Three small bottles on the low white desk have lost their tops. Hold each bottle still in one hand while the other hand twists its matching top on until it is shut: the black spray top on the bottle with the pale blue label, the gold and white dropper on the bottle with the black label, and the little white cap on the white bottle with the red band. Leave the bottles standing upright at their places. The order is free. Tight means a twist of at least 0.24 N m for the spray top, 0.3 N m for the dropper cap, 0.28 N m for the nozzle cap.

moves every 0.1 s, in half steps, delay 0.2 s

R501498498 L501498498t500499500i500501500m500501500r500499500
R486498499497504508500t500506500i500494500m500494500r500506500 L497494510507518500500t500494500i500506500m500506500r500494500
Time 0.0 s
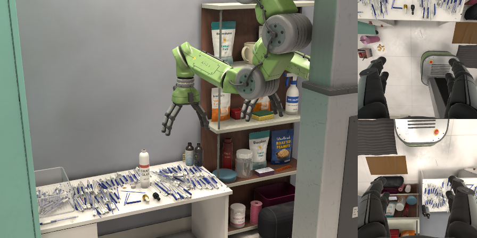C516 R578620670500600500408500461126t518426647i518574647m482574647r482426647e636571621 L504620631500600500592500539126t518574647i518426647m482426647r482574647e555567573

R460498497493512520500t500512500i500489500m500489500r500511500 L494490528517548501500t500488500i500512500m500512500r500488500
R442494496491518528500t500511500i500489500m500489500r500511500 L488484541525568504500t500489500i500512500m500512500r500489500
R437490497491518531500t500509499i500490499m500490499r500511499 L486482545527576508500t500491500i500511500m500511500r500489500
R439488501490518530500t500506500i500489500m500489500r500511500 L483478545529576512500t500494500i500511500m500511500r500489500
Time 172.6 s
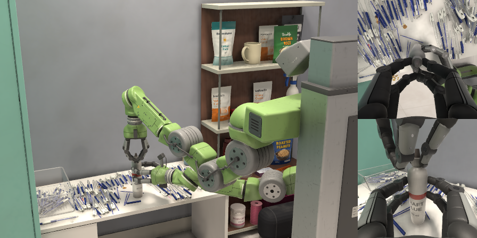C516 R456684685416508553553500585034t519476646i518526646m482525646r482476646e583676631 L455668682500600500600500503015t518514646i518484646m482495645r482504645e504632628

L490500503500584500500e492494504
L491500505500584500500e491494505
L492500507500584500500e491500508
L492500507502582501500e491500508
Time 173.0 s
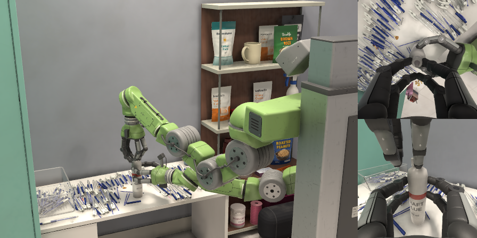C516 R456684685416508553553500585034t519476646i518526646m482525646r482476646e583676631 L452669682500600500588500453015t518514646i518484646m482495645r482504645e502632629

L494500508502584501500e494496508
L495500509500584500500e493496510
L499500512499584502500e494498511
L500500513502584501500e497498510
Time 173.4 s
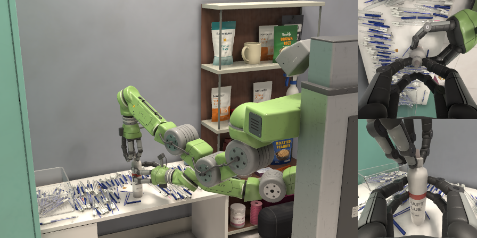C516 R456684685416508553553500585034t519476646i518526646m482525646r482476646e583676631 L450669684501600500540500409015t518514646i518484646m482495645r482504645e501631631

L500498513502584501500e497498510
L501500511500584500500e497500510
L504500511500582500500e500498510
L507500510502582501500e501500508
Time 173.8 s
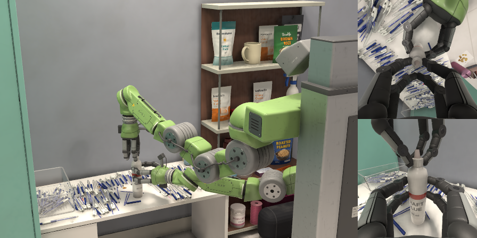C516 R456684685416508553553500585034t519476646i518526646m482525646r482476646e583676631 L450669687501600500482500402015t518514646i518484646m482495645r482504645e500629633

L508500509502580501500e502502507
L510500507502576501500e502504507
L508500506500570500500e502502507
L509500505500560500500e502504507
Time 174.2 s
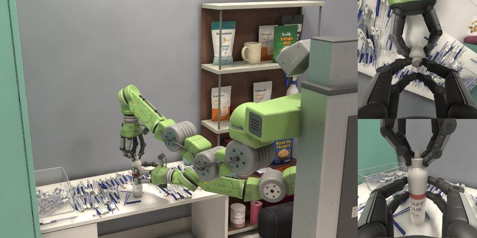C516 R456684685416508553553500585034t519476646i518526646m482525646r482476646e583676631 L451669689501600500432500427015t518514646i518484646m482495645r482504645e500629634

L508498503499550502500e502504504
L506498502502530501500e503504502
L503498500502512501500
hold
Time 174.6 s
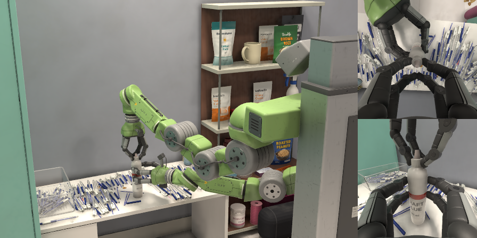C516 R456684685416508553553500585034t519476646i518526646m482525646r482476646e584676631 L452669690500600499409500460015t518514646i518484646m482495645r482504645e500629635

hold
L504500501500516500500
L507500500500532500500
L507500500500540500500e503502502
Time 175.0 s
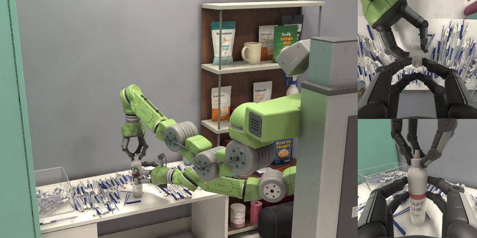C516 R456684685416508553553500585034t519476646i518526646m482525646r482476646e583676631 L452669690500600500407500462015t518514646i518483646m482495645r482504645e501629635

L507500500500540500500
L507500500500540500500e504500501
L508500499502542501500
L508500499502542501500
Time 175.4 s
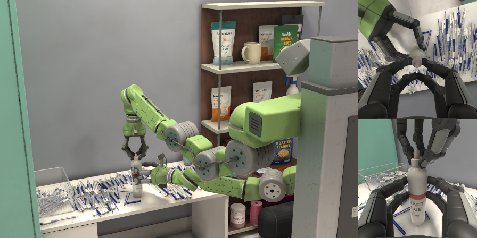C516 R456684685416508553553499585034t519476646i518526646m482525646r482476646e583676631 L453669690501600500401501489015t518514646i518483646m482495645r482504645e501629635

L508500499500542500500e503502500
L508500499500540500500
L507500498500538500500
L504500498500524500500
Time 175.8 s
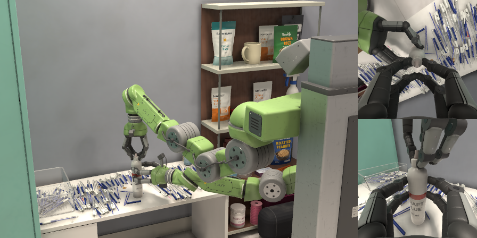C516 R456684685416508553553499585034t519476646i518526646m482525646r482476646e583676631 L455669691500600500402501518015t518514646i518484646m482495645r482504645e502630635

L503500500500510500500
hold
hold
Re500502500 L504500498502516501500e502500497
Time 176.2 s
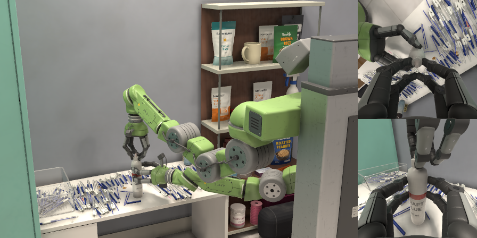C516 R456684685416508553553500585034t519476646i518526646m482525646r482476646e583676631 L455669691500600499405501533015t518514646i518483646m482495645r482504645e503630635

L505500496502532501500
L508500496500540500500
L506500495500540500500
Re500502500 L506500495500540500500e504500498
